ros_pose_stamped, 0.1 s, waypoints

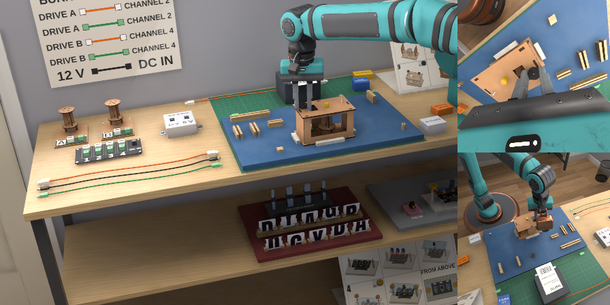R 503 458 121, 0 0 -100, -3 100 0, 22. Camera -995 382 808, 86 17 -48, 15 -99 -8
pose: {position: {x: 0.5027, y: 0.4581, z: 0.1215}, orientation: {x: -0.016, y: 1.000, z: 0.001, w: 0.001}}
gripper: {position: 0.0225}

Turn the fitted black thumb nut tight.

pose: {position: {x: 0.5024, y: 0.4581, z: 0.1199}, orientation: {x: 0.474, y: 0.881, z: 0.000, w: 0.001}}
gripper: {position: 0.0000}
